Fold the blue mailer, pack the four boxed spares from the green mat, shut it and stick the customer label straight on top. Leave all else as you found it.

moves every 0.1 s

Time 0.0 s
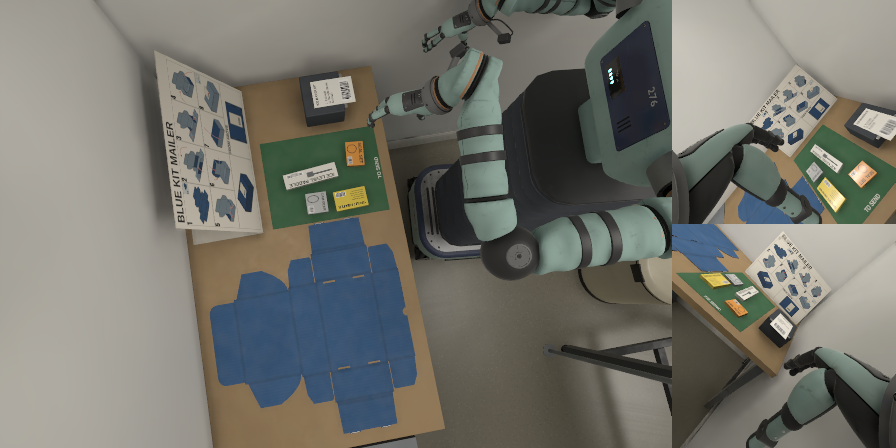C581 R574756406500600500400500492081t513490603i518589604m503590605e664735428 L534703336500600500600500508080t513510603i518411604m503411605e574674266

R501498499 L502498499
B501503500
L501498499 B504510502
R501498498 B507519503
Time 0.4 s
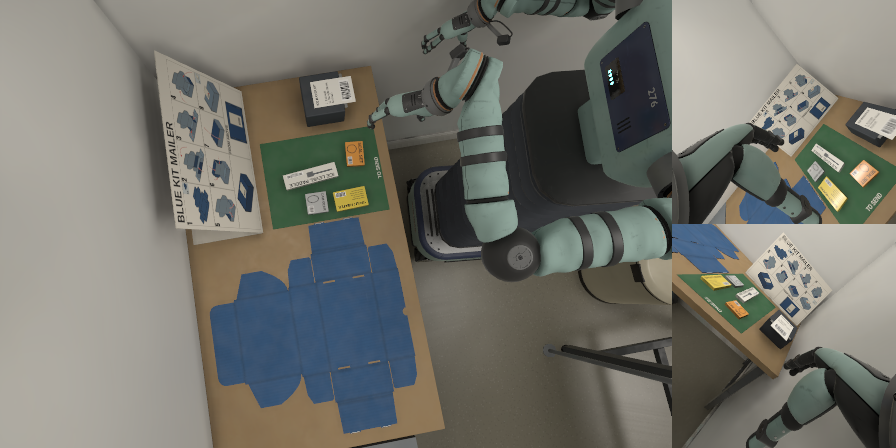C581 R573756404500600499400500491081t513490603i518589604m503590605e663735426 L534703334500600500600500509080t513510603i518411604m503411605e574673264

B510529505
B513538506
B516545508
B518551509
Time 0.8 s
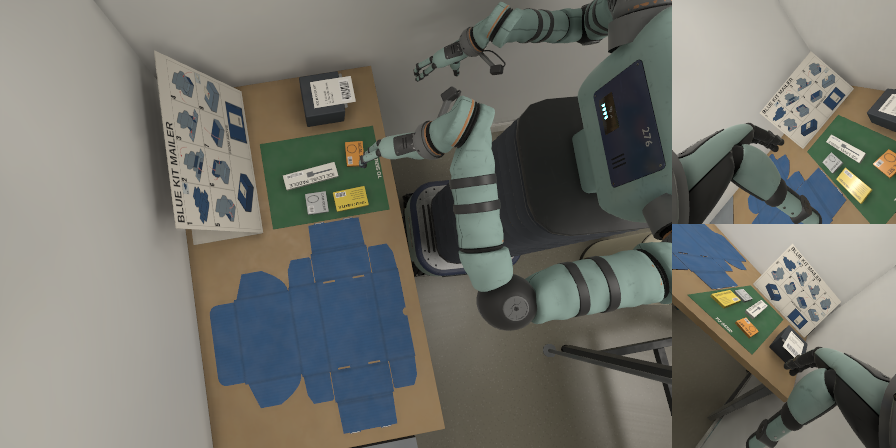C581 R567756383500600500401500489081t513490603i518589604m503590605e657736409 L529703312500600500599500511080t513510603i518411604m503411605e572674245

B520556509
B522560510
B522562510
B522562510
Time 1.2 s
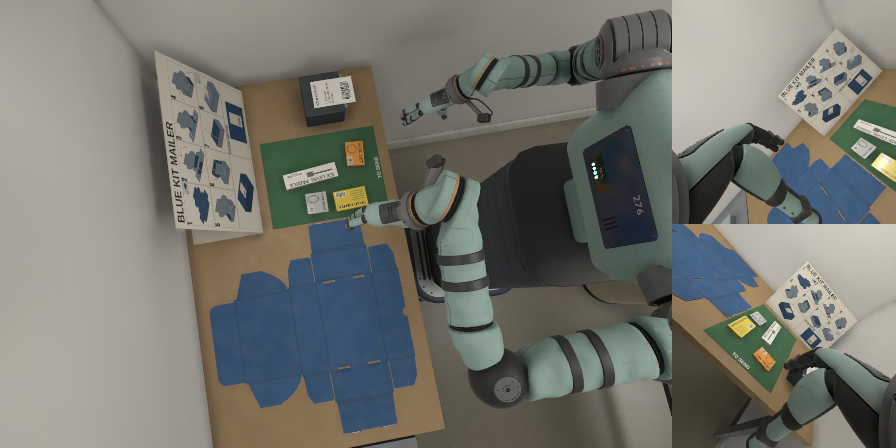C581 R559756353500600500401500486081t513490603i518589604m503590605e648735383 L522703281501600500599499514080t513510603i518411604m503411605e567673217

B521561510
B520559510
B519554509
B518548508
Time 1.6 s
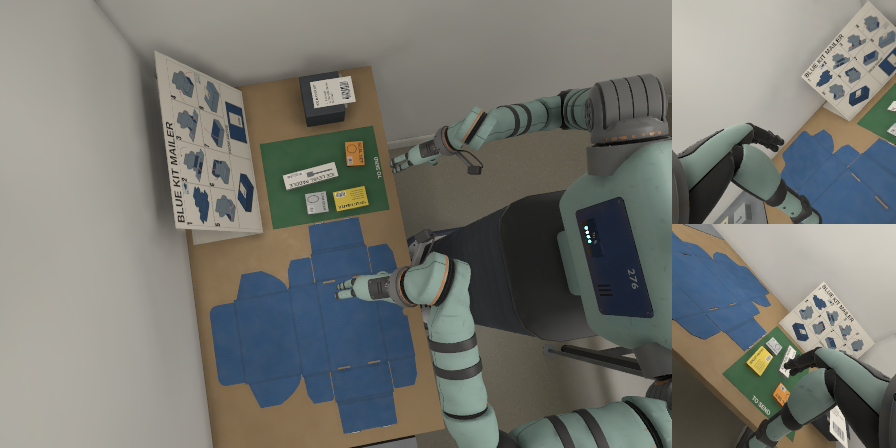C581 R552755324500600500401500483081t513490603i518589604m503590605e641735356 L518703250501600501599499517080t513510603i518411604m503411605e564673188

B515542507
B512534506
B509525504
B505515503
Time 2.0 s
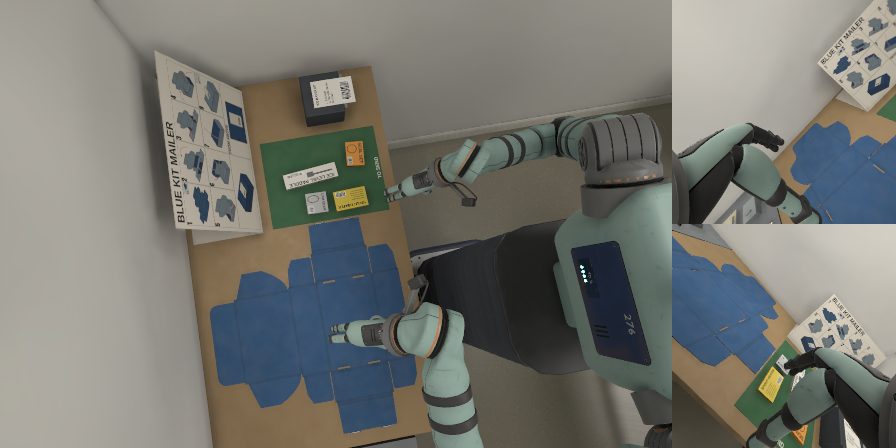C581 R548756308500600500402500482081t513490603i518589604m503590605e636735340 L515703233501600501598499518080t513510603i518411604m503411605e563673170

hold
hold
hold
hold
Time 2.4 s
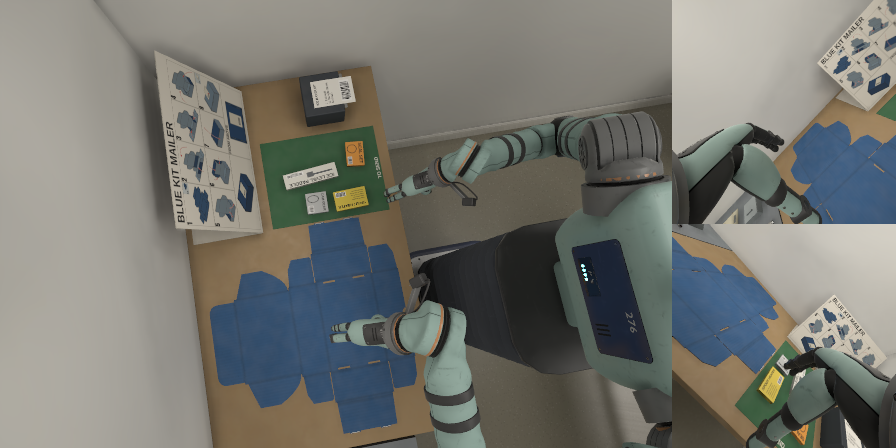C581 R549756309500600500402500482081t513490603i518589604m503590605e636735339 L516703235500600500598500518080t513510603i518411604m503411605e563673169

hold
hold
hold
hold
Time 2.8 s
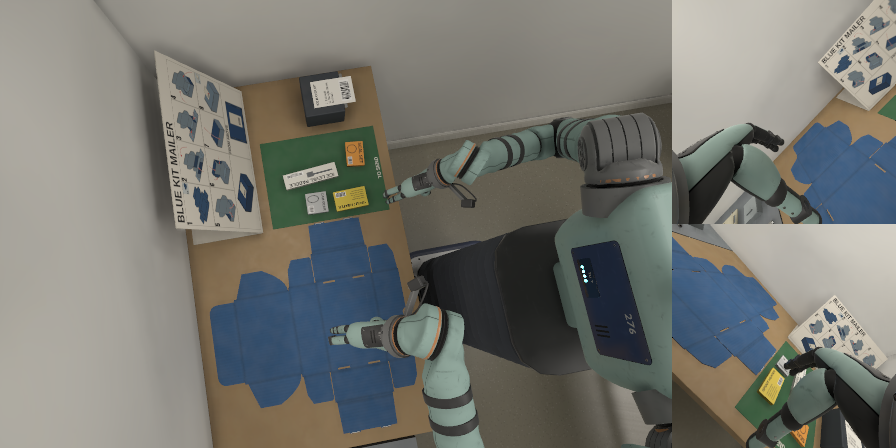C581 R548756308500600500402500482081t513490603i518589604m503590605e635735338 L515703234501600500598499518080t513510603i518411604m503411605e563673168

hold
hold
hold
Li499500500m500506500
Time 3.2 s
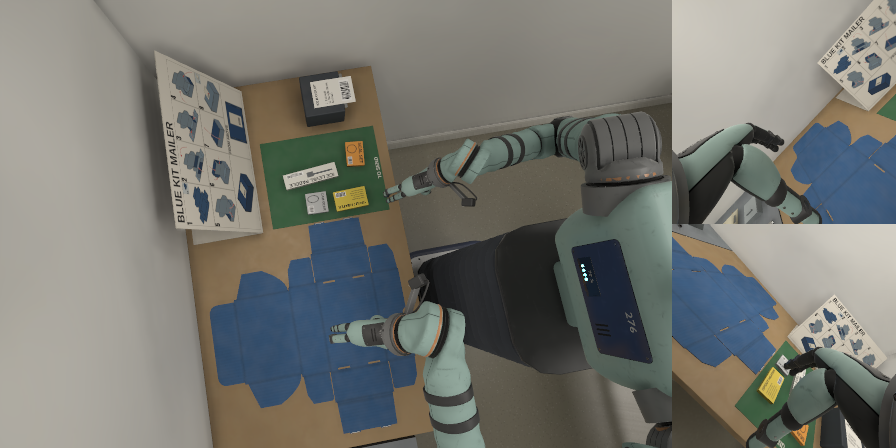C581 R548756309500600500402500482081t513490603i518589604m503590605e636735339 L515703234501600500598499518080t513510603i518411604m503411605e563673169

Li498500500m500528495
Li496500500m501547477
Li496500500m502542464
Lm503523467
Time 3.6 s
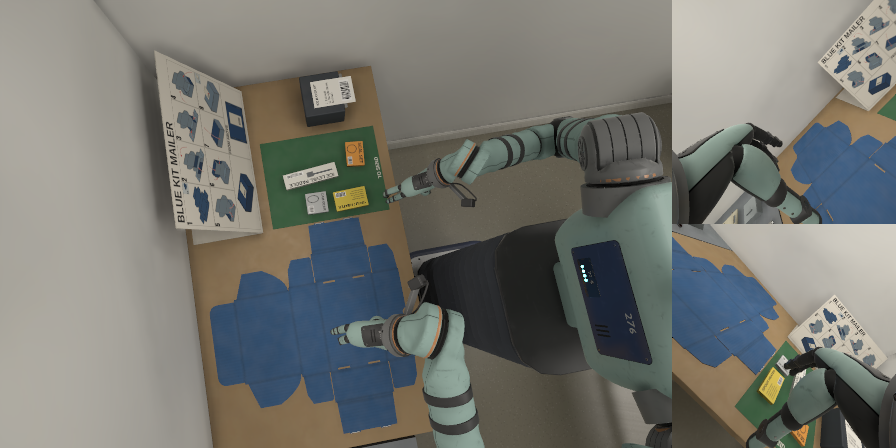C581 R548756308500600500402500482081t513490603i518589604m503590605e636735339 L515703234501600500598499518062t513510603i514411604m505460577e563673169

hold
Lm500502493
Lm500500495
hold
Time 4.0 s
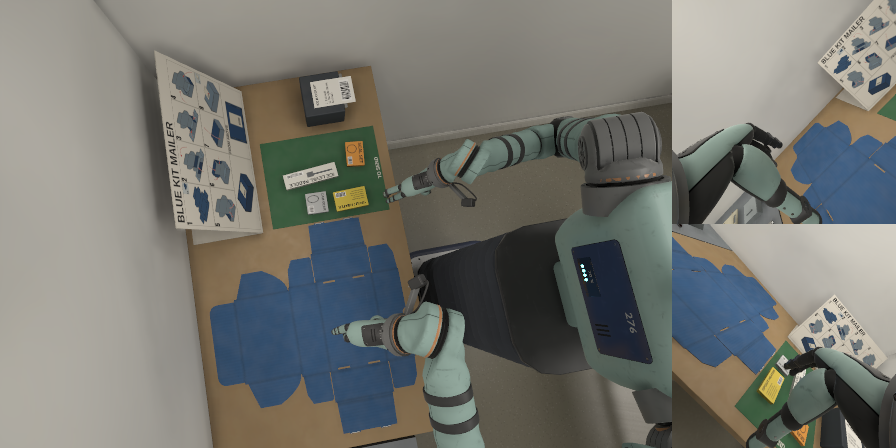C581 R548756308500600500402500482081t513490603i518589604m503590605e636735339 L515703234501600500598499518060t513511603i513412604m505463564e563673169

Ri499500500m500494500
Ri497500500m500472495
Ri496500500m501453477
Ri496500500m502458464
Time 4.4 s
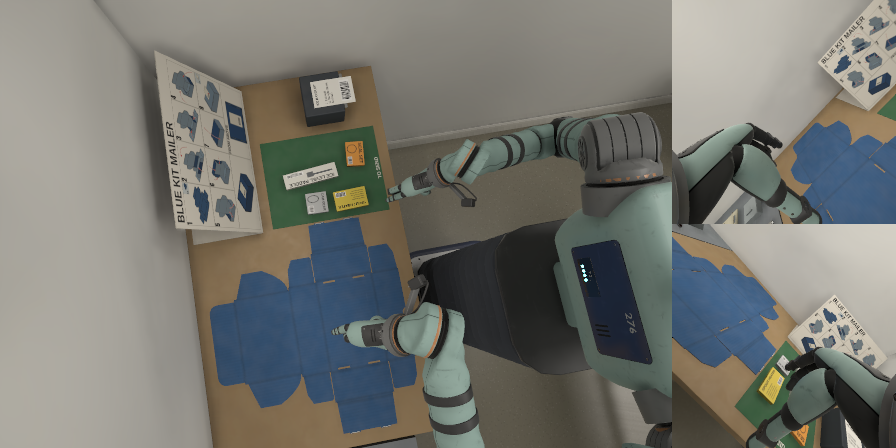C581 R548756308500600500402500482067t513490603i514589604m503550591e636735339 L515703234501600500598499518060t513511603i513412604m505463562e563673169

Rm503477467
hold
hold
Rm500500495
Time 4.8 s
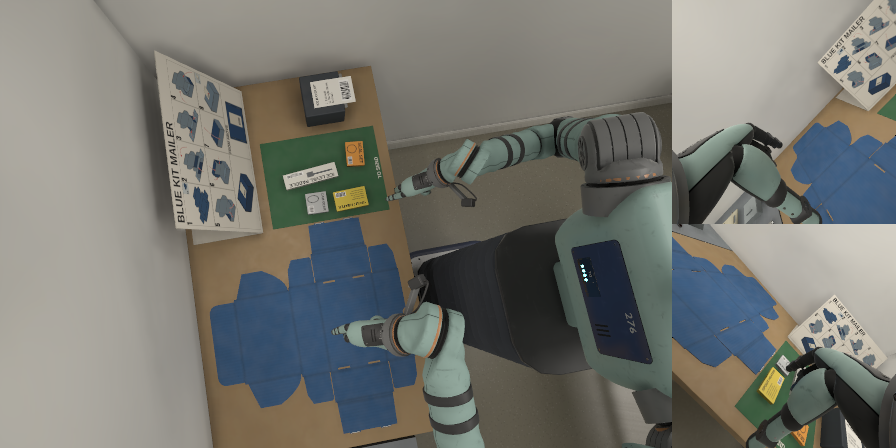C581 R548756308500600500402500482061t513490603i513589604m505537566e636735339 L515703234501600500598499518060t513511603i513412604m505463562e563673169

R499498498500499500500t500502501i500493502 L501500498500501500500t500498501i500503501
R489497492501493499500t500508501i500488496 L498507490499507499500t500492501i500508499
R478496486503486498500t500510498i500485490 L494514482499514497500t500490498i500512493
R472496484503483497500t500511494i500488486 L492517478498517496500t500488494i500512489
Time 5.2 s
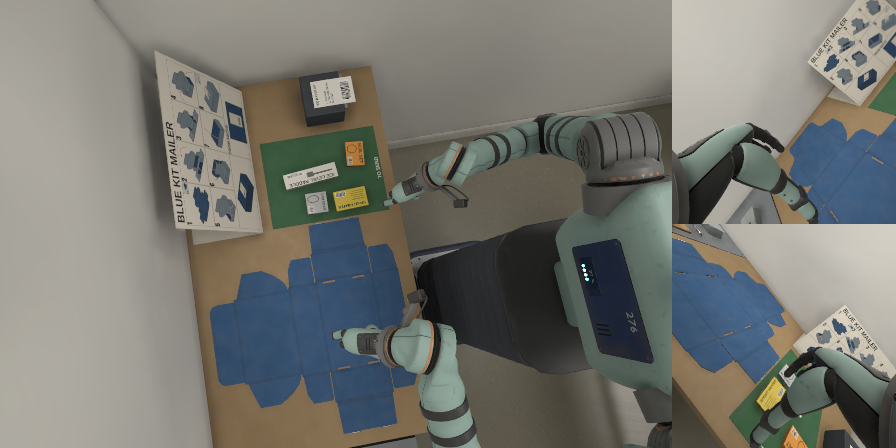C581 R542755305502600503405503468046t512497603i513573598m505537562e626736340 L514708229504600499600496504047t512503603i513425601m505463562e565678165

R471496483503483497500t500508494i500491491 L491518478498517497500t500492494i500510488
R472495483503483498500i500497496 L492518478499517497500i500508493
R473495484503483498500t501501490i500497499 L493517478498517497500t497503492i500503497
R474495484502483498500t500502488 L494516479498517497500i500502499
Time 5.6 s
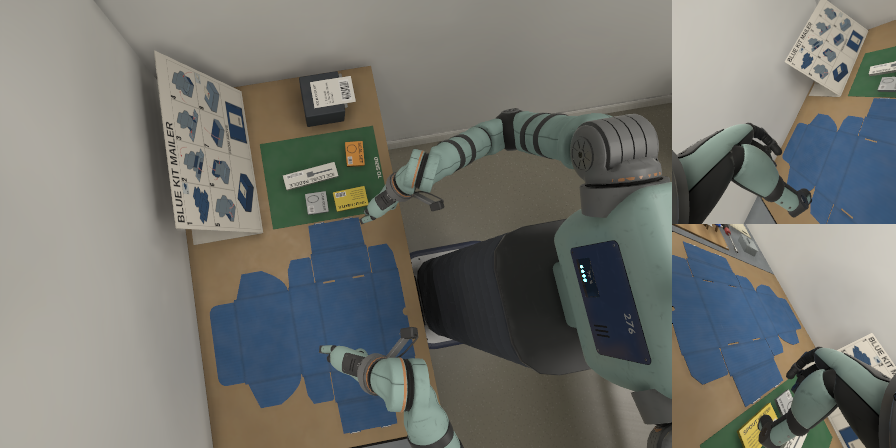C581 R528754297505599509417509445033t513506598i513567592m505537562e606735343 L509716219508600494597491478032t514493601i513433592m505463562e570685157

R474495484502483498500t500507491e459493494 L494517480498517497500t499500488
R473496484503483498500t500504501i501495499e459492491 L493517480498518497500t499498493
R473496484502483498500t500498500i500500499e461490490 L493518479498518497500t499496495
R473495484501483499500t500502497i500501500 L493518478499517499500t500496498
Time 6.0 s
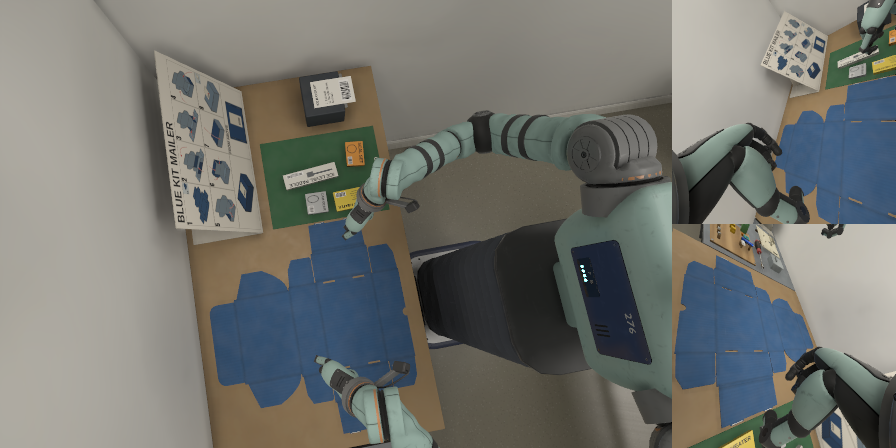C581 R516753290506599514435514425029t513509594i513564591m505537562e588731339 L506725210510599489587486453029t513490591i513434592m505463562e573690153

R473495484499484501500t500505497i500496499m500500499 L493517479501516501500t500499500i500502499
R474496485496484503500t500501498i500501501m500499500 L494517479502516504500t500495500i501507498m500500498
R475495485494484505500t500502499i500499500 L495517478503517505500t500498499i500499500m500501500
R475495485494484505500t500500499i499503501 L495517478504516506500i500497501m500500501
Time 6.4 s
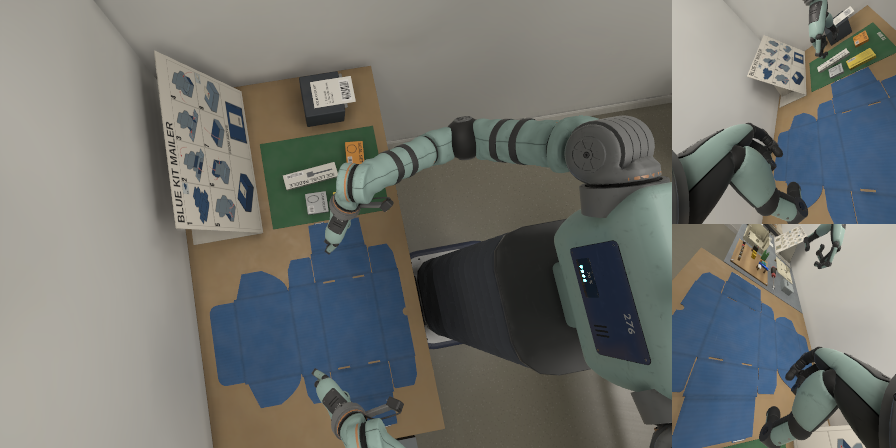C581 R504752283499600508456507411025t513513591i513564591m505536562e576726334 L502733201502600492574493433024t513487591i514437591m505464562e578695150

R475495485494484505500i500502500 L495518479504516507500m500500501
R474496486494485505500e478491480 L494518479503516506500
R473496486495485505500 L493517479503516506500
R474496485494484505500 L493517479504517507500
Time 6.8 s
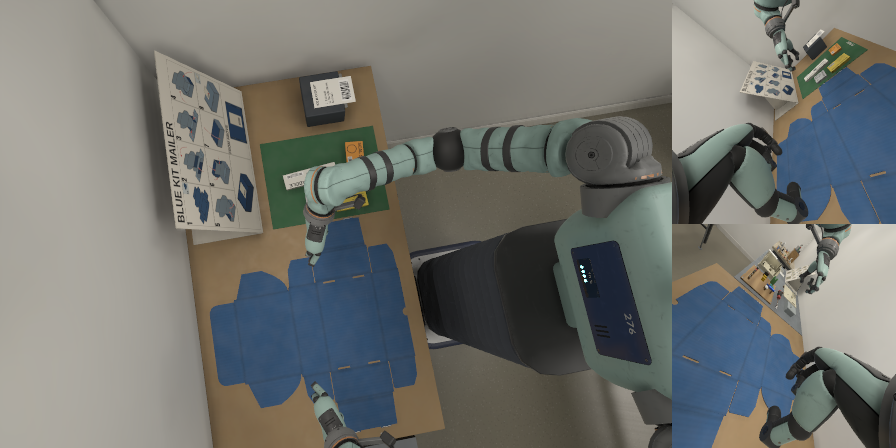C581 R491751276492600498478497402025t513513590i513566591m505536562e566722326 L499741192491600499555504417026t513487590i514434592m505463562e582701149

R474496486494484505500 L494518478504517506500
R474496486495484505500 L494517478503516506500
R476496487495485505500 L495516480503515506500
R486496492497491503500 L497509489502509504500
